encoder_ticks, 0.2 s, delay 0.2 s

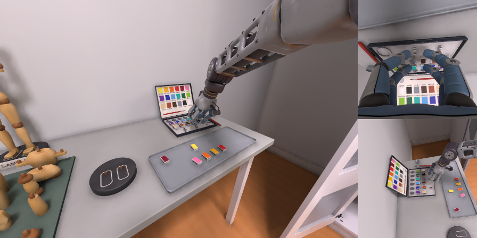R joints -24 18 91 12 49 -115, 845 299 63, 30 31 -90, -69 72 2, 25, tips 18 -20 146, 18 21 147, -18 20 146, -18 -20 146. Torso joints 26. Base. Head 18 24. Camera 300 219 303, 87 29 -40, 31 -95 0
1771,2248,3079,2189,2600,736,25,18,-20,146,18,21,147,-18,20,146,-18,-20,146,26,0,0,2048,2255,2317

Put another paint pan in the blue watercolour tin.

1710,2117,3260,2147,2535,819,25,18,-21,146,18,21,147,-18,20,146,-18,-20,147,26,0,0,2048,2255,2317
